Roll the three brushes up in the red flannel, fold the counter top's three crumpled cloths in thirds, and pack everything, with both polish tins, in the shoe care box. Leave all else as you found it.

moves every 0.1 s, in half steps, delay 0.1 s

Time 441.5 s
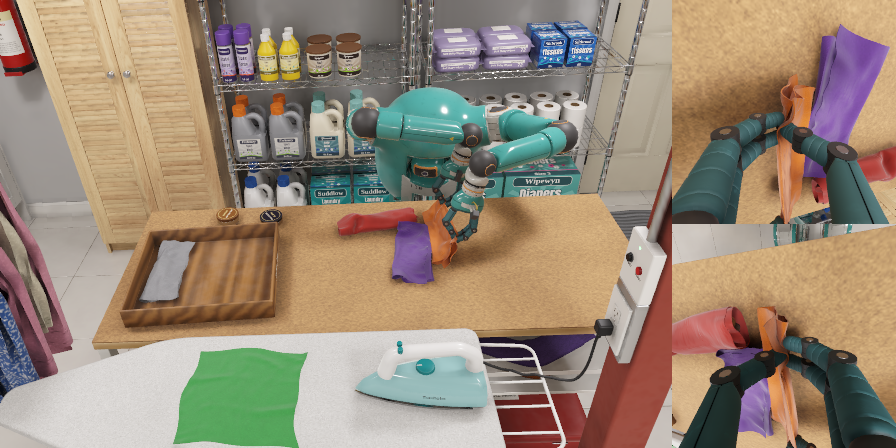C536 R566758631474597500597526498000t500495642i512507645m488507645e507692641 L566757588474596495403474502000t500504642i512492645m488492644e646705629

R485460499498500498500 L485460499496500499500e485474505
R485460497498500498500 L485460497496500501500
R483460495496500501500 L485462495496498501500
R482462492 L482464492496498501500
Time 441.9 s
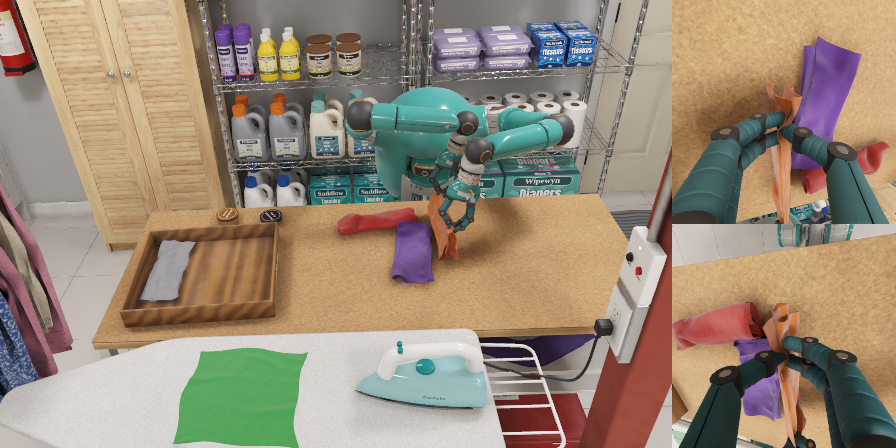C536 R563749631474597498597525499000t500495642i512507645m488507645e503688643 L563749587474596491403474502000t500504642i512492645m488492644e642701630

R483462487498498502500e491480514 L481462486496498501500
R479462480498498502500 L479462480496500503500
R478462474496500503500 L478462474496500503500
R477464466 L477462466495498503500
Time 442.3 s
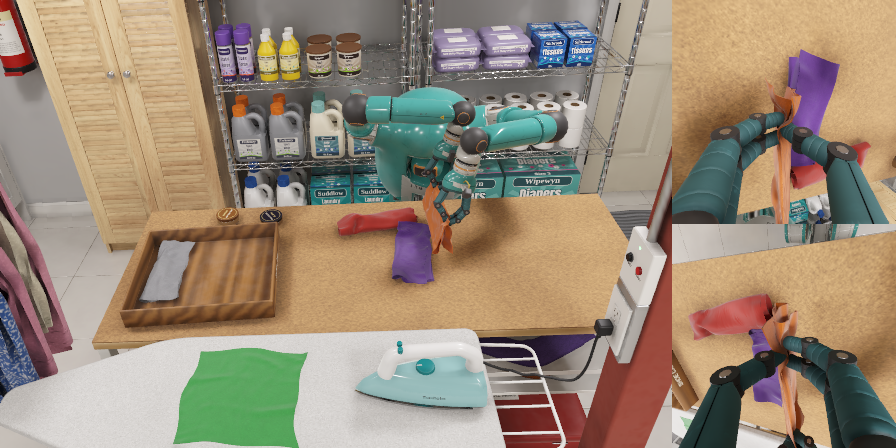C536 R558739627473596495596527499000t500495642i512507645m488507645e501685646 L558739583473596488404473502000t500504642i512492645m488492644e636698629

R473464461498500502500 L473464461
R473466457499498504500 L475464456496500503500
R475468458 L475466456496500503500
R484480475498500502500 L484480473
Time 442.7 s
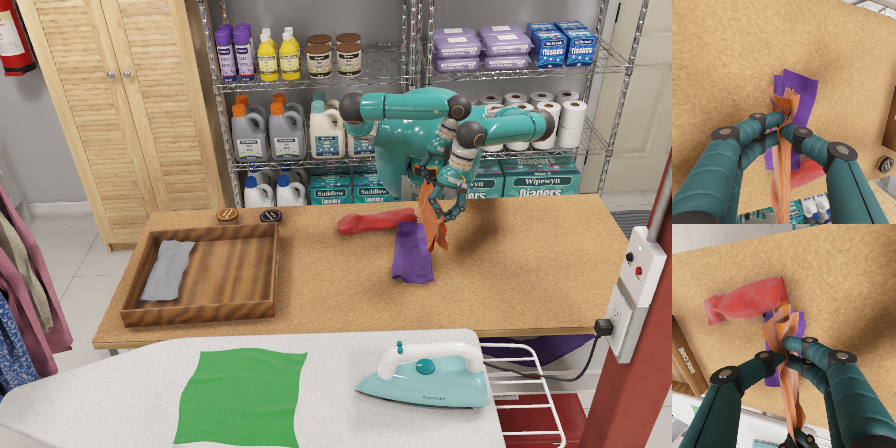C536 R553732618471596494596529499000t500495642i512507645m488507645e499684646 L553732575471595486404471502000t500504642i512492645m488492644e624697629

R494494491
hold
L502500500498498500500
hold
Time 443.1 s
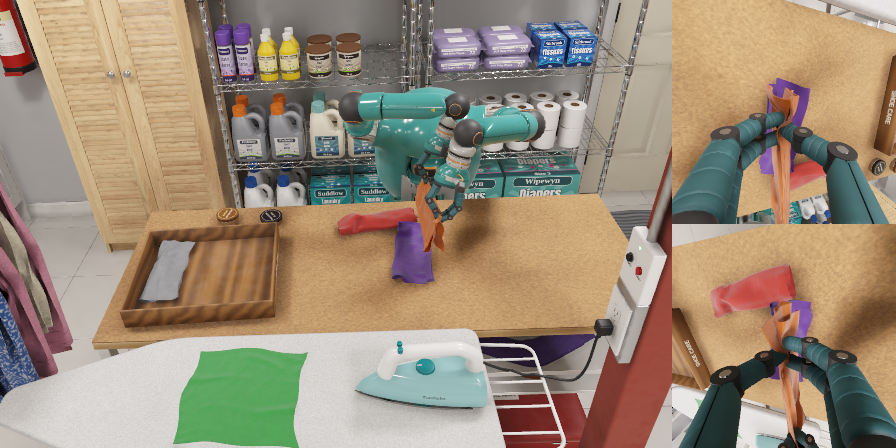C536 R552731616471595494596529499000t500495642i512507645m488507645e499684646 L551731573471594485404471501000t500504642i512492645m488492644e622697629

hold
hold
hold
hold
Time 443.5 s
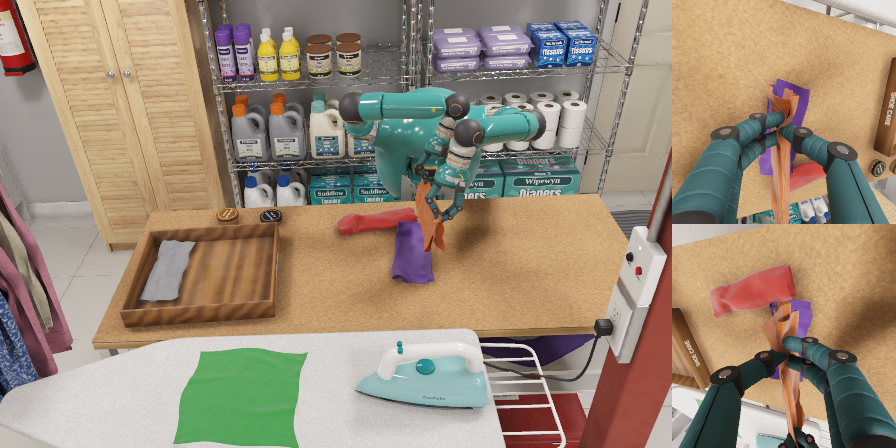C536 R552731616471595494596529499000t500495642i512507645m488507645e499684646 L551731573471594485404471501000t500504642i512492645m488492644e623697629

hold
hold
hold
hold
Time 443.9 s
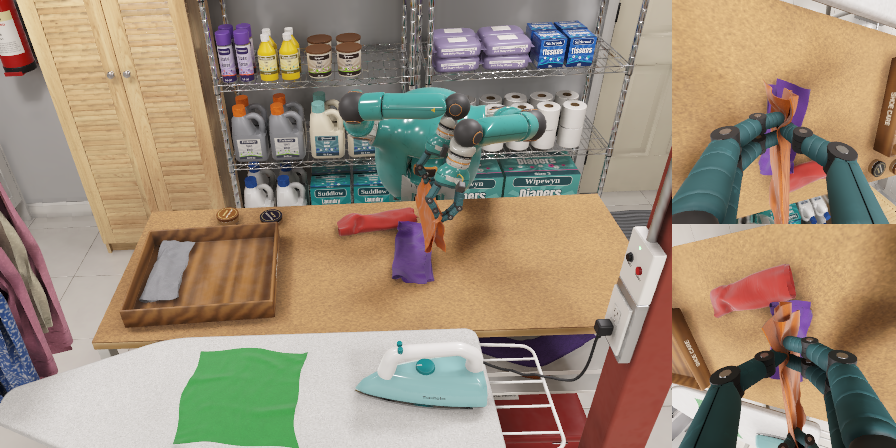C536 R552731616471595494596529499000t500495642i512507645m488507645e499684646 L551731573471594485404471501000t500504642i512492645m488492644e623697629

hold
hold
hold
B500499500
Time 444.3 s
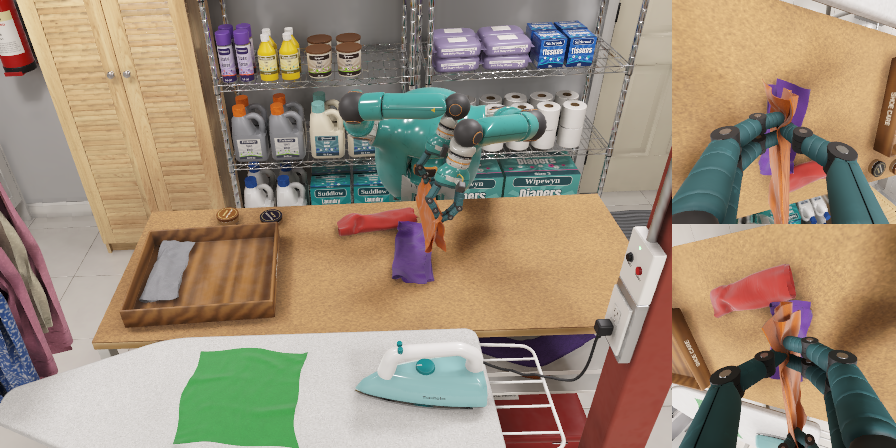C536 R552731616471595494596529499000t500495642i512507645m488507645e499684646 L551731573471594485404471501000t500504642i512492645m488492644e623697629

B500497500
B501495500
B501494500
B501492500
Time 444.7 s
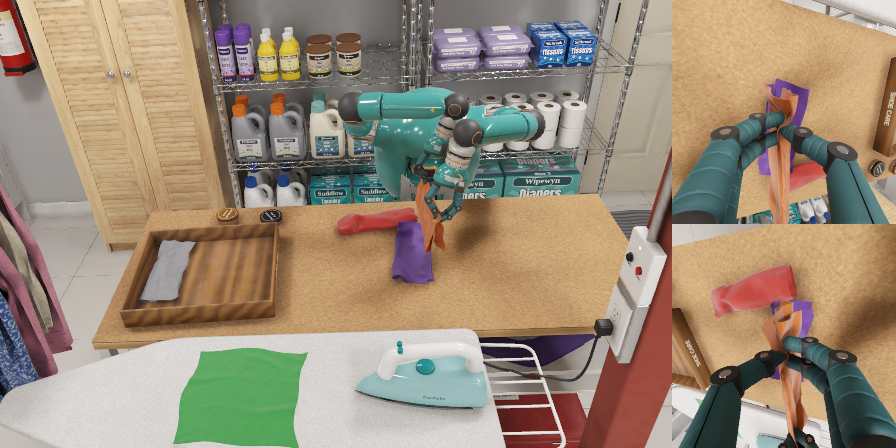C536 R550731616471595494596529499000t500495642i512507645m488507645e497684646 L549731573471594485404471501000t500504642i512492645m488492644e621697629

B501489500
B501487500
B502486500
B502484500
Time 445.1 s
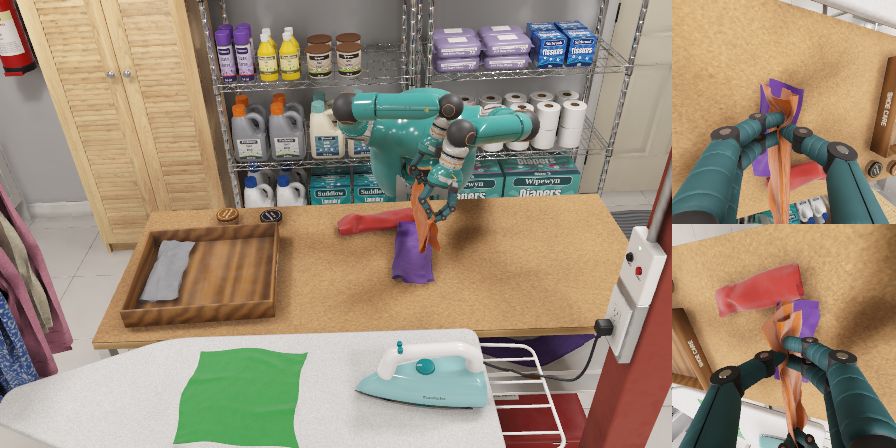C536 R545731616471595494596529499000t500495642i512507645m488507645e492684646 L544731573471594485404471501000t500504642i512492645m488492644e615697629

B502482500
B502480500
B503478500
B503476499
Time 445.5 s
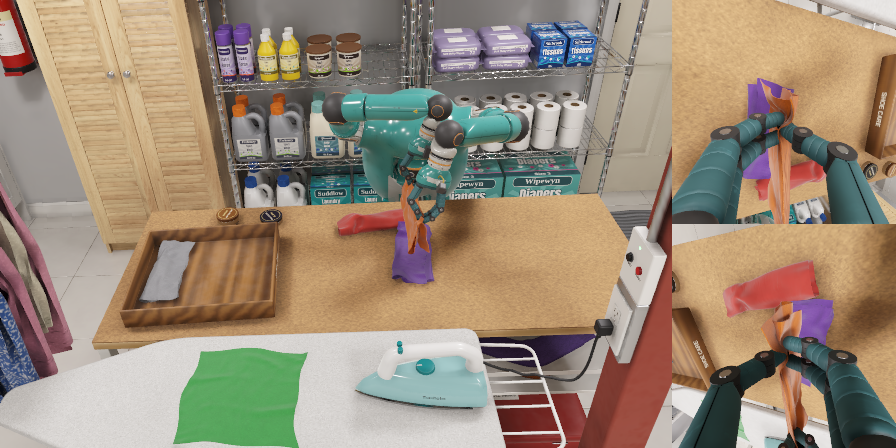C536 R537731616471595494596529499000t500495642i512507645m488507645e483684646 L537731573471594485404471501000t500504642i512492645m488492644e607697628

B503475499
B503474500
B504472500
B504470500
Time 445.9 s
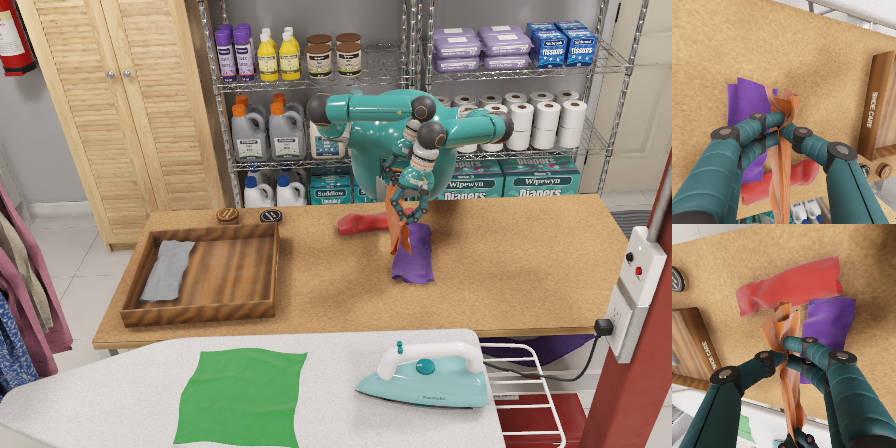C536 R526731615471595494596529499000t500495642i512507645m488507645e472684645 L525731572471594485404471501000t500504642i512492645m488492644e595697628

B504469500
B503468500
B504466500
B504465500
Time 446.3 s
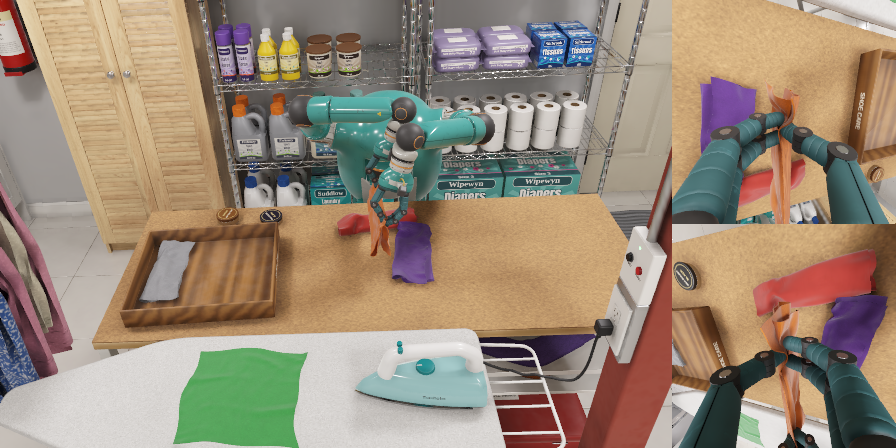C536 R510731615470595494596529498000t500495642i512507645m488507645e457684645 L509731572471594485404471501000t500504642i512492645m488492644e581697627

B504465500
B504464499
B505463499
B505462500
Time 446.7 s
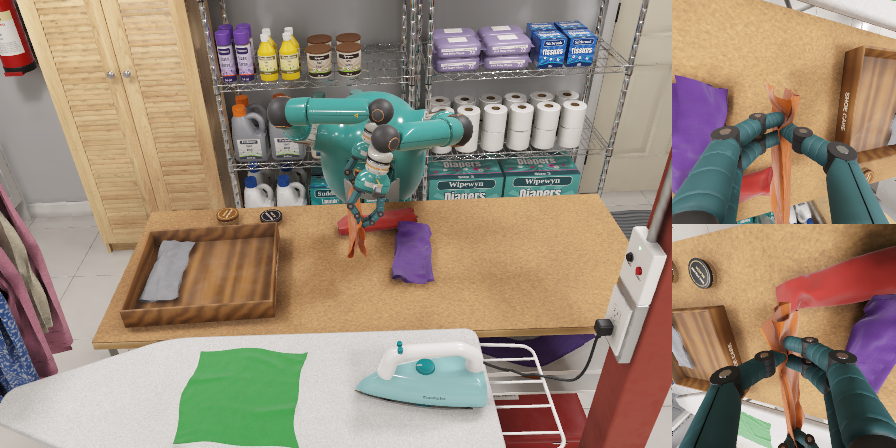C536 R494731614471595494596529498000t500495642i512507645m488507645e441684644 L493731571471594485404471502000t500504642i512492645m488492644e565697627

B505461500
B504460500
B504460500
B505460500
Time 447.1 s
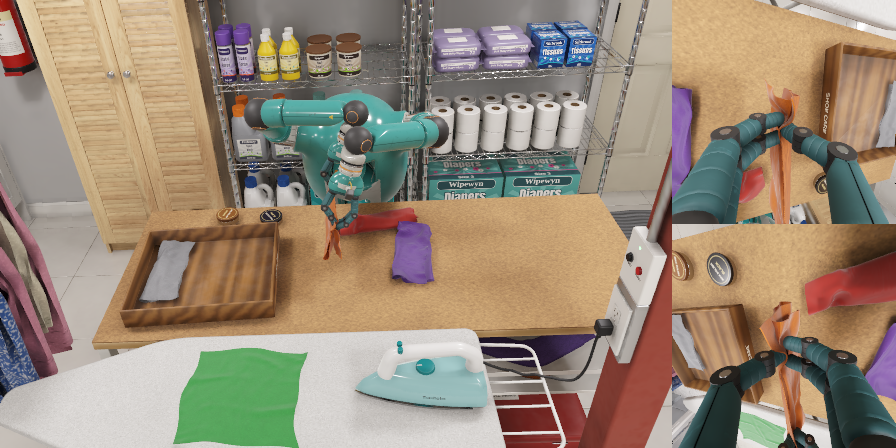C536 R476731614471595494596529498000t500495642i512507645m488507645e424684644 L476731570471594485404471501000t500504642i512492645m488492644e547697626

B505460499
B505460499
B505460500
B505459500
